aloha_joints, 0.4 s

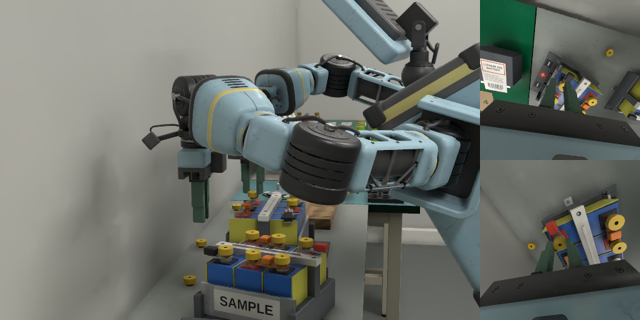R joints 141 15 -107 89 -71 79 160, 525 -37 145, 0 1 -100, -100 1 0, 24. L joints 138 73 -89 109 99 -103 48, 456 404 203, 0 0 -100, 18 -98 0, 16. Torso joints 331. Base. Camera -34 1432 511, 37 -91 -18, -93 -37 -2
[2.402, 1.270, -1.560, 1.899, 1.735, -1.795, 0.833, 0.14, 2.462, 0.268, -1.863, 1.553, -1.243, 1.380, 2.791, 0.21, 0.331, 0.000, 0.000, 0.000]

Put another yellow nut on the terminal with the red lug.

[2.402, 1.270, -1.560, 1.899, 1.735, -1.795, 0.833, 0.14, 2.423, 0.279, -1.815, 1.558, -1.285, 1.414, 2.326, 0.35, 0.331, 0.000, 0.000, 0.000]
